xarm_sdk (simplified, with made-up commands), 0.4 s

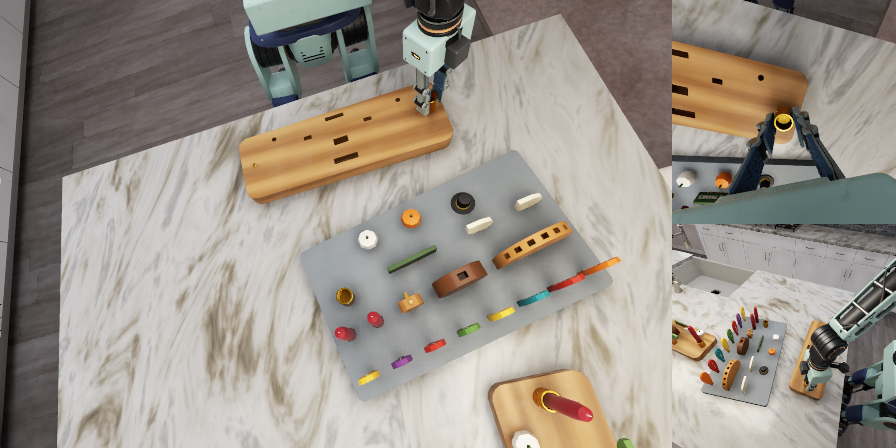R 378 225 80, 0 0 -100, -54 84 0, 29. Camera 811 76 700, -33 -11 -94, 16 97 -17
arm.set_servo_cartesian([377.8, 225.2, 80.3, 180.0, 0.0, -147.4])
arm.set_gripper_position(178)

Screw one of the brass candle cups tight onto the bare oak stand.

arm.set_servo_cartesian([378.0, 225.3, 70.9, 180.0, 0.0, -147.5])
arm.set_gripper_position(132)
